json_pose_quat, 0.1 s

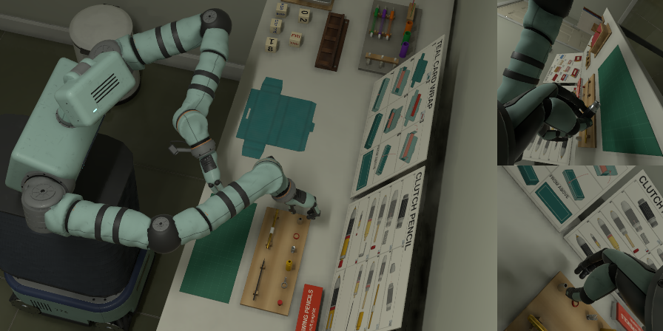R 737 -12 63, 0 0 -100, 100 8 0, 28, tips 12 19 104, 18 59 105, 4 60 105. L 526 -25 96, 44 -6 -90, -45 85 -28, 10, tips 13 -27 104, 18 -49 105, 3 -49 105. Base. Camera 794 -969 1777, -11 52 -84, 97 24 2
{"right": {"position": [0.737, -0.012, 0.063], "rotation": [0.001, -0.678, -0.735, -0.001], "gripper": 0.028, "thumb": [0.012, 0.019, 0.104], "index": [0.018, 0.059, 0.105], "middle": [0.004, 0.060, 0.105]}, "left": {"position": [0.526, -0.025, 0.096], "rotation": [0.209, -0.261, 0.938, -0.089], "gripper": 0.010, "thumb": [0.013, -0.027, 0.104], "index": [0.018, -0.049, 0.105], "middle": [0.003, -0.049, 0.105]}, "base": [0.000, 0.000, 0.000]}

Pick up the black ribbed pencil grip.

{"right": {"position": [0.737, -0.012, 0.062], "index": [0.018, 0.059, 0.104]}, "left": {"position": [0.526, -0.029, 0.087], "rotation": [0.145, -0.389, 0.906, -0.082], "gripper": 0.000, "thumb": [0.014, -0.046, 0.097], "index": [0.017, -0.038, 0.100], "middle": [0.004, -0.041, 0.102]}}
